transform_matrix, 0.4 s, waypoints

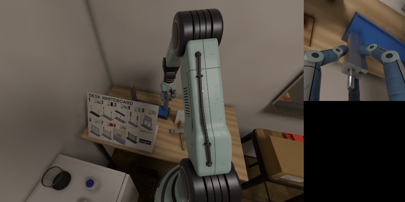R 405 -303 166, -1 -1 -100, 87 50 -1, 23, tips 0 -21 147, 17 8 147, -16 9 147. Base. Camera 28 158 805, 50 -44 -75, -66 -75 0
matrix: -0.497 0.868 -0.008 0.405 0.868 0.497 -0.007 -0.303 -0.002 -0.011 -1.000 0.166; gripper: 0.023; thumb: 0.000 -0.021 0.147; index: 0.017 0.008 0.147; middle: -0.016 0.009 0.147
base: 0.000 0.000 0.000

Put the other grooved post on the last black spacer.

matrix: -0.497 0.868 -0.008 0.405 0.868 0.496 -0.007 -0.303 -0.002 -0.011 -1.000 0.166; gripper: 0.039; thumb: 0.000 -0.031 0.146; index: 0.026 0.014 0.146; middle: -0.026 0.014 0.146
